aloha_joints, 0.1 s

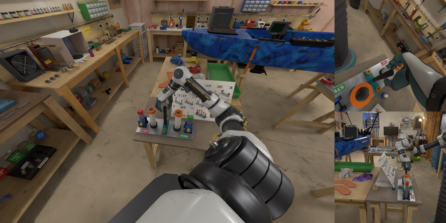R joints 18 56 106 92 -93 -47, 416 -359 1066, -3 2 -100, 35 94 1, 31, tips 15 24 124, 24 70 125, 7 70 125, -10 40 61, -22 40 55. Torso joints 444. Base. Head -41 47. Camera 51 -59 1546, 51 -45 -73, -66 -75 0
[0.315, 0.979, 1.841, 1.612, -1.629, -0.814, 0.33, 0.015, 0.024, 0.124, 0.024, 0.070, 0.125, 0.007, 0.070, 0.125, -0.010, 0.040, 0.061, -0.022, 0.040, 0.055, 0.444, 0.000, 0.000, 0.000, -0.720, 0.817]

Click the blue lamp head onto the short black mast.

[0.345, 0.991, 1.845, 1.631, -1.648, -0.793, 0.31, 0.015, 0.024, 0.124, 0.023, 0.070, 0.125, 0.007, 0.069, 0.125, -0.010, 0.041, 0.062, -0.022, 0.040, 0.058, 0.444, 0.000, 0.000, 0.000, -0.717, 0.818]
